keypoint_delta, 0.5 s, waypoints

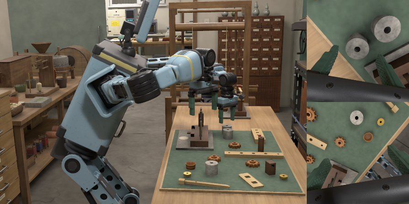R 188 407 1513, 0 100 1, -80 1 -60, 110. L 364 582 1953, 0 100 0, -81 0 -59, 73. Base. Camera 671, -1 24 97, 100 3 0

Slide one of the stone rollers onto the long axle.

R500500500 L500535499503502500500500503 B500500500
